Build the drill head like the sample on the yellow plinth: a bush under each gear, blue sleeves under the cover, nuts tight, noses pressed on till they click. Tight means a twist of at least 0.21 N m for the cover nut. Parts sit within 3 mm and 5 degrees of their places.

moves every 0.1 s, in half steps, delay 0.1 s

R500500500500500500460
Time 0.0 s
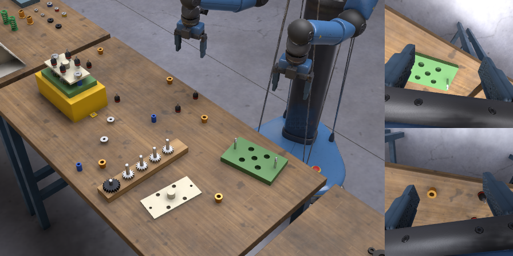C543 R502774650500600500590500457094e567733692 L584756566500600500590500457094e639722619

R491508495500500500460
R475520489500500500460
R456534481
R439548471500500500463
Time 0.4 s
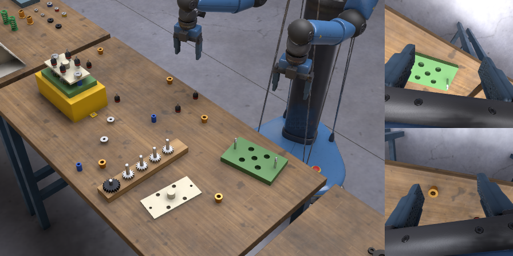C543 R496778648500600500590500457064e563733689 L584756566500600500590500457094e639722619

R431556468
R433560470
R450552478
R471536487
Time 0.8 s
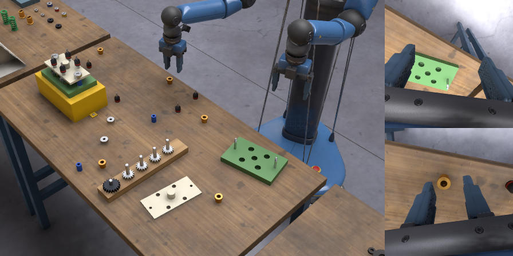C543 R484789642501600501590500457041e553730684 L584756566500600500590500457094e639722619

R487520494498500502500
hold
hold
hold
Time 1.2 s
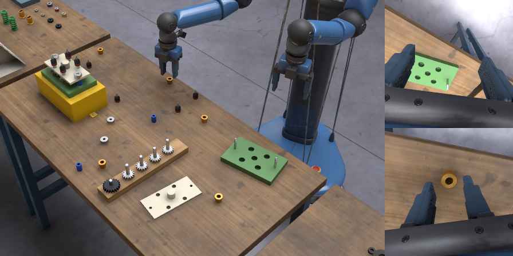C543 R481793641500600500590500457041e549729682 L584756566500600500590500457094e639722619

R500502500
R500514500
R502524500
R502526500
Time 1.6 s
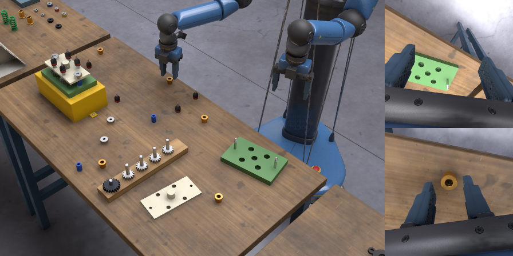C543 R481795641500600500590500457041e549729682 L584756566500600500590500457094e639722619

R500522500
R500512500
hold
hold
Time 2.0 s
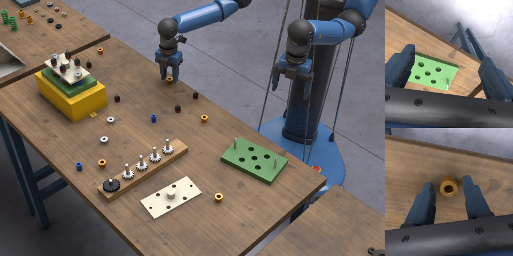C543 R481799641500600500590500457041e549729681 L584756566500600500590500457094e639722619

R500500500500500500460
R500500500500500500460
R500498500500500500460
R500498500500500500462
hold
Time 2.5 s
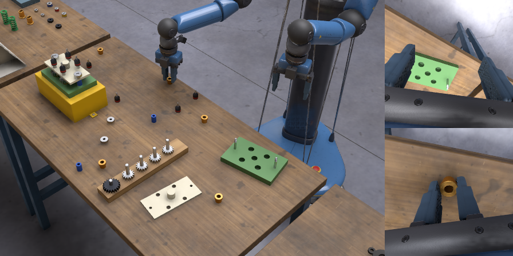C543 R481799641500600500590500457025e549729681 L584756566500600500590500457094e639722619

hold
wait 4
R504482498
R510464497
R527456489
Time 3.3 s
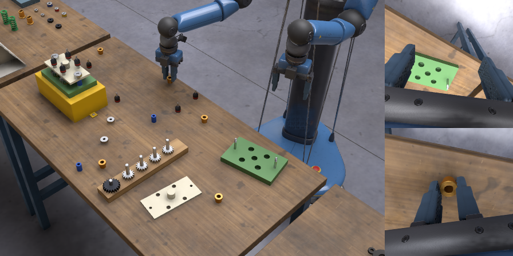C543 R482796640500600500590500457025e550729682 L584756566500600500590500457094e639722619

R545454479
R564458471
R574466466
R572476466
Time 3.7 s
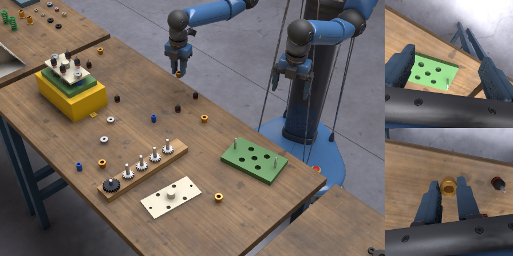C543 R493787635500600500590500457025e556731683 L584756566500600500590500457094e639722619

R562482471
R545494479
R530504487
R513506493
